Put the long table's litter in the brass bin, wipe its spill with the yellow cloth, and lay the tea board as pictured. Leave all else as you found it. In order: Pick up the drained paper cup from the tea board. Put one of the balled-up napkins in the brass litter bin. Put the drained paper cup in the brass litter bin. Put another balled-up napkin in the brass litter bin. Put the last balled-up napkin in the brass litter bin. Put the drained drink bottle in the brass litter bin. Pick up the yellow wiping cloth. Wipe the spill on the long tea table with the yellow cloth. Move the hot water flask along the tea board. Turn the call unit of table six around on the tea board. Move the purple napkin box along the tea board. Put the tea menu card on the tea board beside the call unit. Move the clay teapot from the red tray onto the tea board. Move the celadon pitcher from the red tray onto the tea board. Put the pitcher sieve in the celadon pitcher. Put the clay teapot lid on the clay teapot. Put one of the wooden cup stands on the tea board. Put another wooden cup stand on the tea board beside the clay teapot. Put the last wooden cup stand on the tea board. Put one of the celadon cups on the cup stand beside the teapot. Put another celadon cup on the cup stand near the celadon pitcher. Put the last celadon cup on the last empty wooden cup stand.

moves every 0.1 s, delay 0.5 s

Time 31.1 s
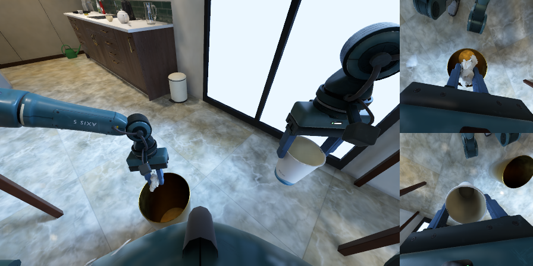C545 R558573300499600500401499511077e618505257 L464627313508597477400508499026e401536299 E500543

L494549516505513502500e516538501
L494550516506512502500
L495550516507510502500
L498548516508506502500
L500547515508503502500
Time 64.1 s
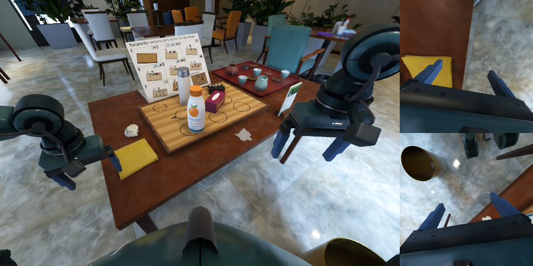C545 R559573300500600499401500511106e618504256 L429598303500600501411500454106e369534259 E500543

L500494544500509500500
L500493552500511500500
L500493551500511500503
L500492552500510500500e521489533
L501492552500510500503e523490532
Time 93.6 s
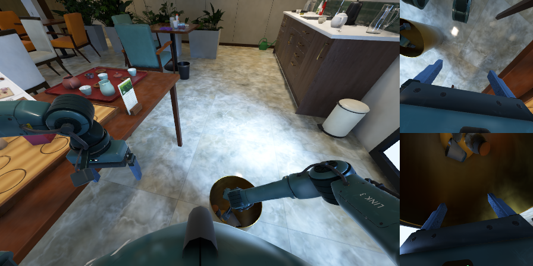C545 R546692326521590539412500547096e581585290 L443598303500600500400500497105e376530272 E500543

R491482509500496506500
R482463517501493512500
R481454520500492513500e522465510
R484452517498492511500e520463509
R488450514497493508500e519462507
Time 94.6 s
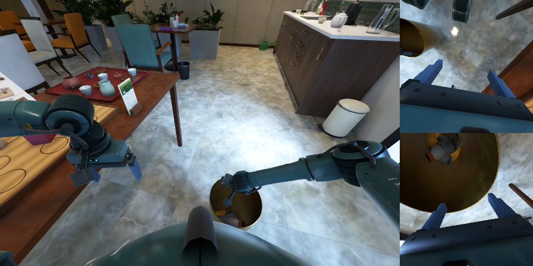C545 R538668335498592539408483534096e592567294 L443598303500600500400500497105e376530272 E500543

R507448499495501499500
R509449497495503498500e510466493
R512449494495505497500e511466490
R515450491495507497500e512470487
R518453487494510497500
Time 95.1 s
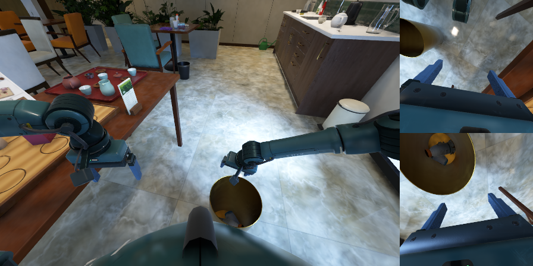C545 R538640338492594532407482531096e600547294 L443598303500600500400500497105e376530272 E500543

R520455485494513497500
R521461483493515498500
R522468481493517498500
R521475480494518499500
R520482480495518500500
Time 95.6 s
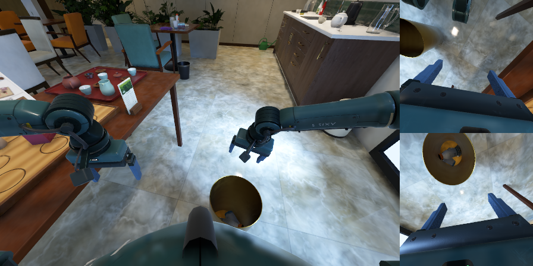C545 R545612334499597524410489542096e607530287 L443598303500600500400500497105e376530272 E500543

R518487481496518500500e512494484
R516491482496518500500
R515494482496518501500
R515498482497518502500
R514500482497517502500
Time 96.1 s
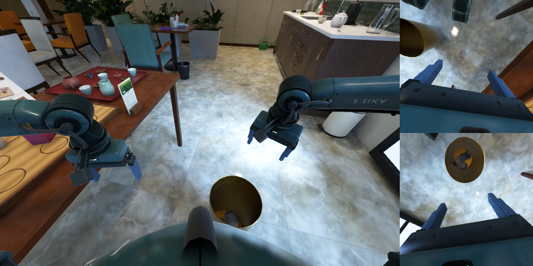C545 R556595323506599512427496568096e615524277 L443598303501600500400501497105e376530272 E500543

R514501483497517502500
R513503483498518502500
R512505483499518502500
R512506484499517502500
R512508484499518502500
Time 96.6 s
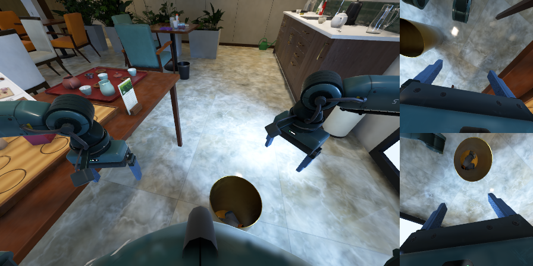C545 R564593313505600504454499589096e622525268 L443598303501600500400501497105e376530272 E500543

R511509484499518501500
R509509485499516501500
R506506491500510501500
hold
hold
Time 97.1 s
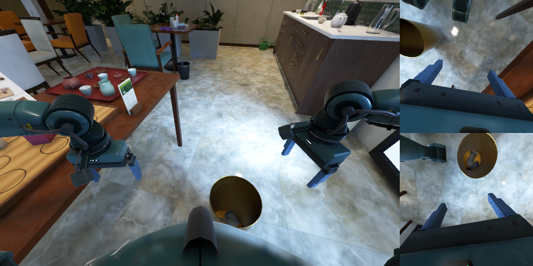C545 R571596304502600500487500599096e628530257 L443598303501600500400501497105e376530272 E500543

hold
hold
B500500501
B501501509
B502503523
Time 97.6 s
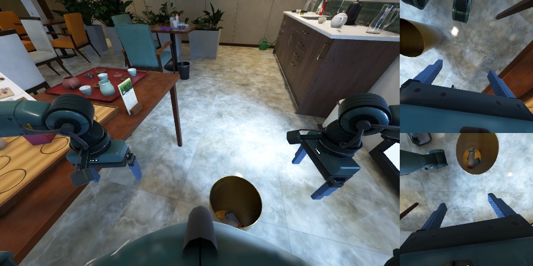C545 R573598300500600500502500600096e630533251 L443598303501600500400501496105e376530272 E500543

L500500500500499500500 B503506538
B505508551
B506509562
B506509568
B506510569
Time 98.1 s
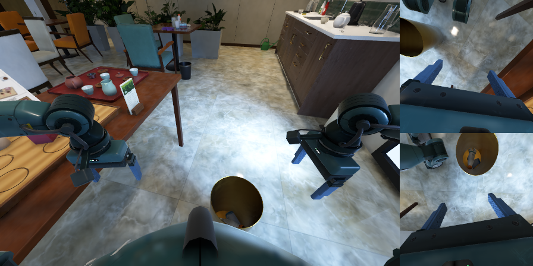C545 R573598300500600500502500600096e630533252 L443598303500600500400500497105e376530272 E500543

B506510567
B505509561
B504507551
B503505538
L500500500 B502503523
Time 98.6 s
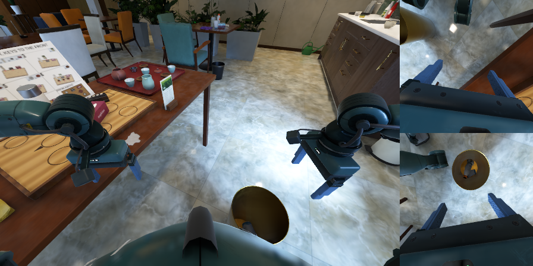C545 R573598300500600500502500600096e630533252 L443598303500600500400500496105e376530272 E500543

B501501510
B502501508
B504502516
B506503528
R499500500 B508504538
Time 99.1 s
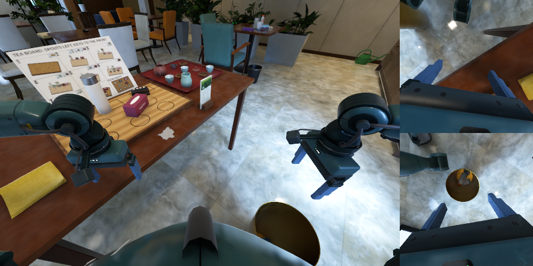C545 R573598300501600499502501600096e630533252 L443598303501600500400501496105e376530272 E500543

B509505548
B511507556
B512508563
B514509570
B515509574
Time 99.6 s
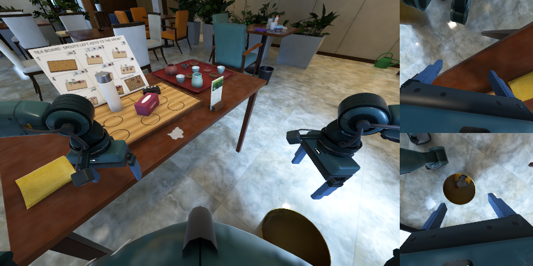C545 R573598300500600500502500600096e630533252 L443598303500600500400500496105e376530272 E500543

B515509577
B515509578
B515510579
B515510577
B514509573
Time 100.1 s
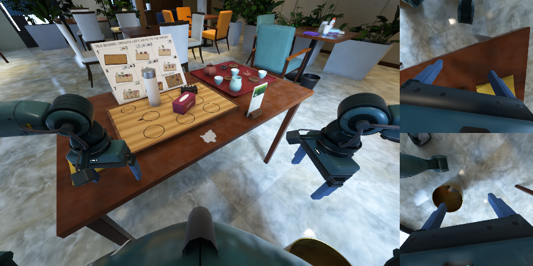C545 R573598300500600500502500600096e630533252 L443598303500600500400500496105e376530272 E500543

B513508570
B512508564
B512507557
B510506548
B508504539
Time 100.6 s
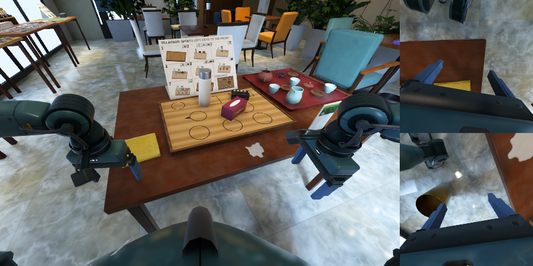C545 R573598300500600499502501600096e630533252 L443598303501600500400501496105e376530272 E500543

B505503529
B503502519
hold
hold
hold
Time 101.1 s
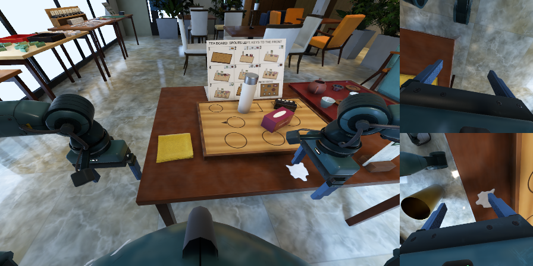C545 R573598300500600499502501600096e630533252 L443598303501600500400501496105e376530272 E500543

hold
hold
R487498507500493500496
R473496514500486500493
R467495516500483500500
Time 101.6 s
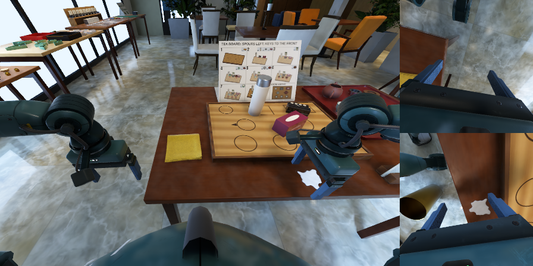C545 R573598300500600500502500600096e630533252 L443598303500600500400500496105e376530272 E500543

R468495516500483500497
R469494516500483500500
R468495516500483501497e476487530
R468495516500483501500
R469494515500483500497
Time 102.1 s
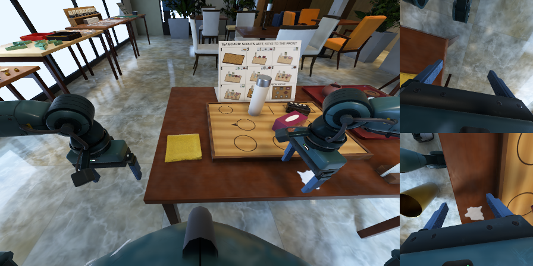C545 R564597304501600500485501599089e625529263 L443598303500600500400500496105e376530272 E500543

R469495515501483500500
R468495516500483501497
R468495516500483501500
R468495516500483500497
R469495515500483500500
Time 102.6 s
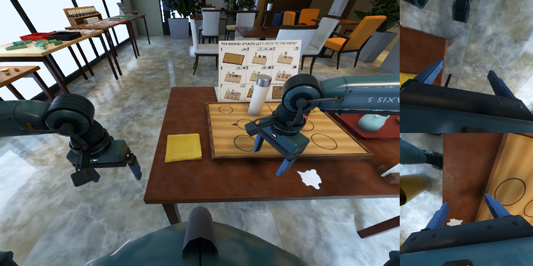C545 R547594314501600499454501589080e612523280 L443598303500600500400500496105e376530272 E500543

R468495516500483501497e471497517
R468495516500483501500
R468495516501483500500
R468495516501483500500
R469495516500483501500
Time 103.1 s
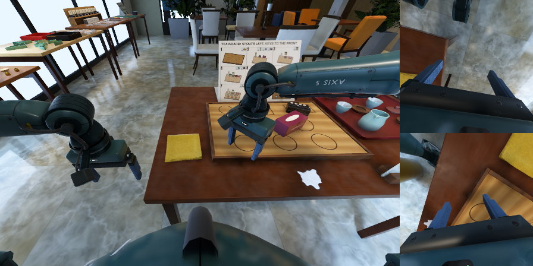C545 R529591323501600499428501570074e597522293 L443598303500600500400500496105e376530272 E500543

R469495515500483501500
R468495515500483500500
R468495516500483500500
R468495516500483500500
R469495515500483501500
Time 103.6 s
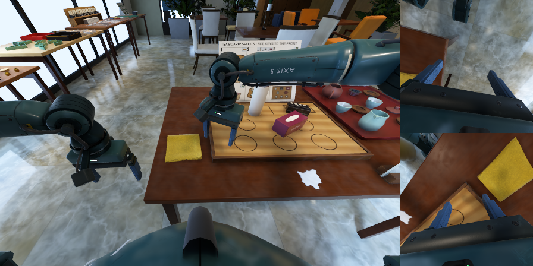C545 R512589332500600500410500543071e580522301 L443598303500600500400500496105e376530272 E500543

R470497514500484501500
R478502511501487500500
R487506507501491500500
R494508504501495500500
R498508502
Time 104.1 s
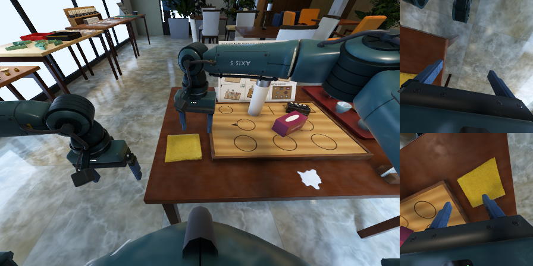C545 R495586341500600499401500512071e561525305 L443598303500600500400500496105e376530272 E500543

R499505500
R500502500500500501500
hold
R500500500500500500500
hold
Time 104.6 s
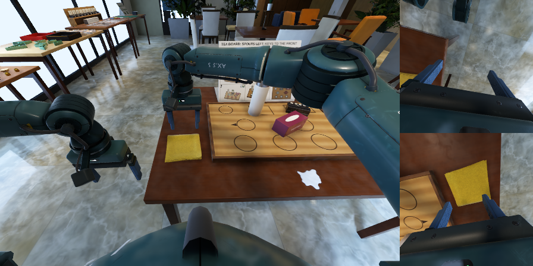C545 R488589344501600500400501496071e553528306 L443598303500600500400500496105e376530272 E500543

R500500500
R500502500
R498512498
R495523497e496508501
R495529497500499500500
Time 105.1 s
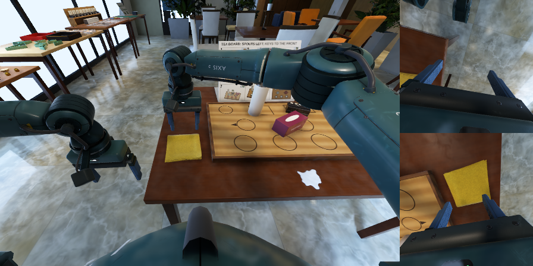C545 R488589344500600500400500496071e553528306 L443598303500600500400500496105e376530272 E500543

R496529498
R498529499
R499527500
R500522500
R501515500
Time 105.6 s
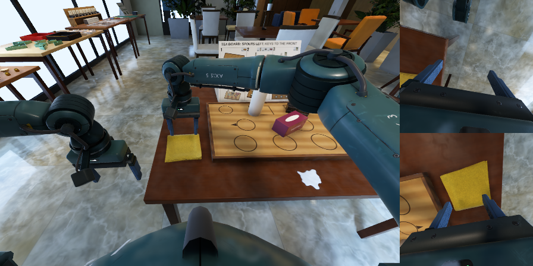C545 R486598343500600500400500496071e552532307 L443598303500600500400500496105e376530272 E500543

R500509500
R500505500500500500497
hold
hold
hold
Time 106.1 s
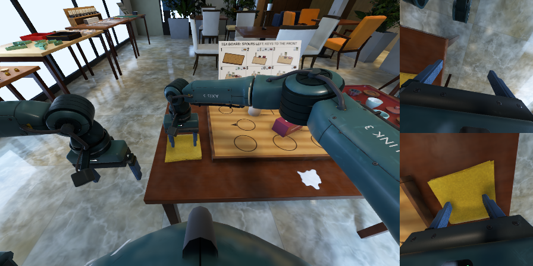C545 R486610343500600500400500495071e550539307 L443598303500600500400500496105e376530272 E500543

R501504500
hold
hold
R501505499500500499490
R501505498500500499490
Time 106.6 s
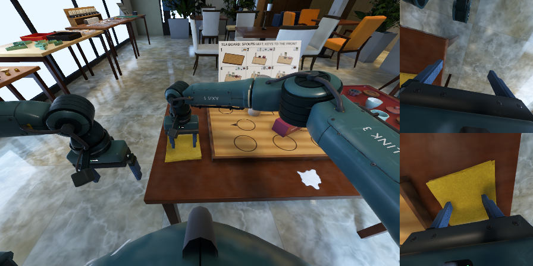C545 R486611343499600500400499495069e551539308 L443598303500600500400500496105e376530272 E500543

R501505498499500499490
R502505498499500499490
R502505498499500499490
R502505498500500499490
R501505498500500499490
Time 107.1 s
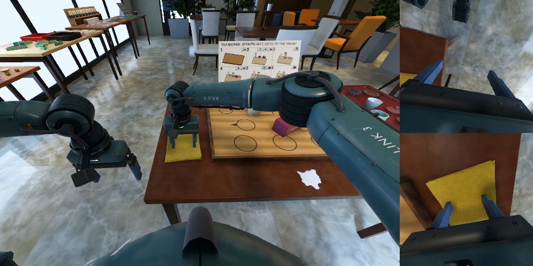C545 R485611343499600501400499495060e551539308 L443598303500600500400500496105e376530272 E500543

R501505498499500499490
R501505497499500499490
R502505497499500499490
R502505497499500499490
R501505498500500499490
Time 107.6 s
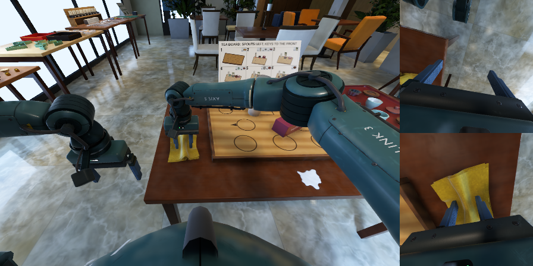C545 R486611342499600501400499495040e551539308 L443598303500600500400500496105e376530272 E500543

R501505498500500499490
R501505498499500499492
R501505497499500499493
hold
hold
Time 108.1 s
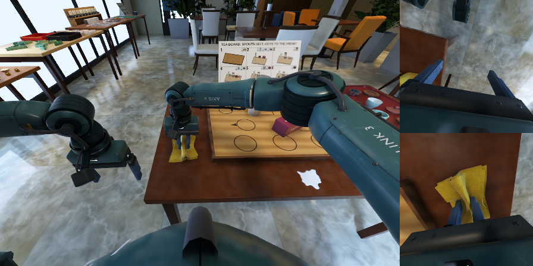C545 R486611342499600501400499496015e552539308 L443598303500600500400500496105e376530272 E500543

hold
R501483498
R501460498
R500446499
R504448498
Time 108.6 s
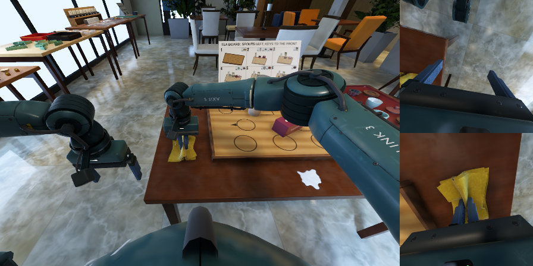C545 R486611341500600501400500496007e551538308 L443598303500600500400500496105e376530272 E500543

R519460493
R535475487e539480495
R545488484500501500500e548485493
R549496483e551492491
R550502482499501500500e551497488
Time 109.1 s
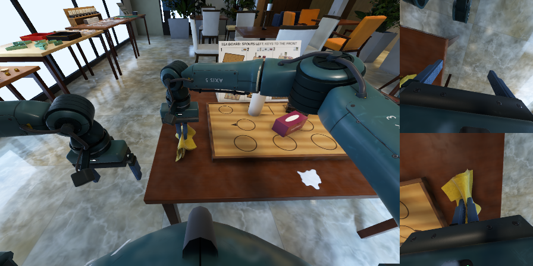C545 R487591340500600500400500496006e554528306 L443598303500600500400500496105e376530272 E500543

R551504482
R551505482
R551504482
R551504482
R550505482499501500500e544504471
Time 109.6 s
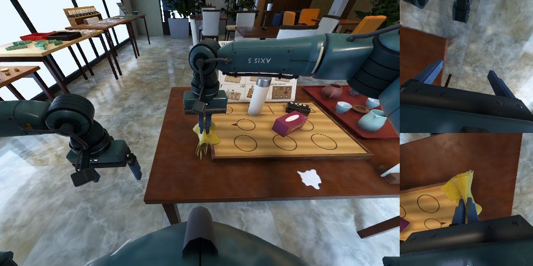C545 R509584332500600501400500497006e579522301 L443598303500600500400500496105e376530272 E500543

R550505481
R550504482500501499500
R550504482
R550504482
R550504482499501500500
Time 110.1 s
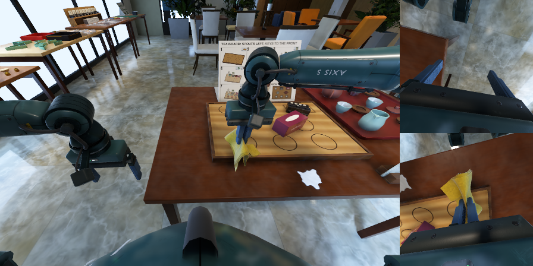C545 R537586321499600500400499498006e605524288 L443598303500600500400500496105e376530272 E500543

R547505483e526512456
R534508487
R520510493
R509510497
R503508499
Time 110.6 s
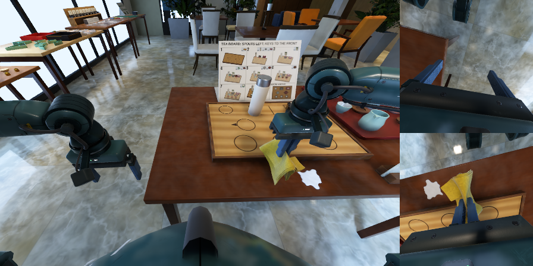C545 R564588311499600500400499499006e624530265 L443598303500600500400500496105e376530272 E500543

R500505500
R500503500
hold
R500500500
hold
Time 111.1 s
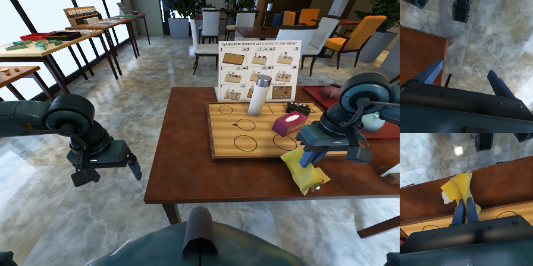C545 R575593307500600500400500499006e629534255 L443598303500600500400500496105e376530272 E500543

hold
hold
hold
R500515501
R500531501
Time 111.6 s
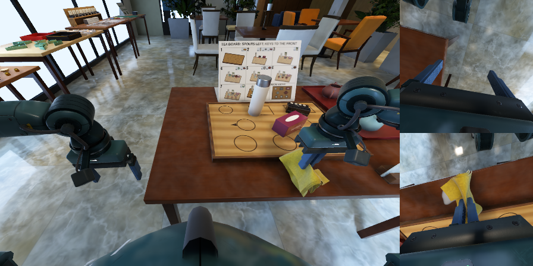C545 R575593307500600500400500499006e629535255 L443598303500600500400500496105e376530272 E500543

R500537500500501500500
R502535500
R511525501501500500500
R520514501
R526505500
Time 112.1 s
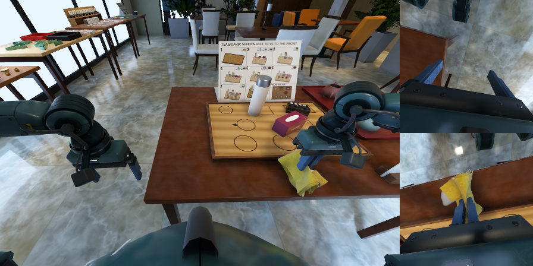C545 R575600307500600500400500499006e629536256 L443598303500600500400500496105e376530272 E500543

R529504499
R530504500
R531503500
R531503500
R531504499
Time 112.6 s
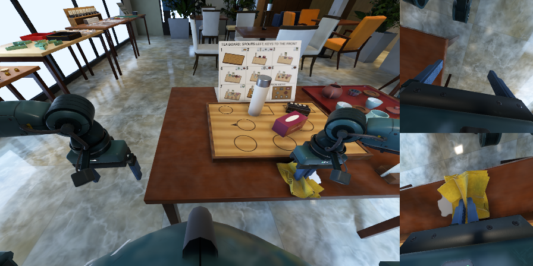C545 R582610307500600501400500500006e631540252 L443598303500600500400500496105e376530272 E500543

R530504499
R526503499
R507503499
R487504499
R474503499
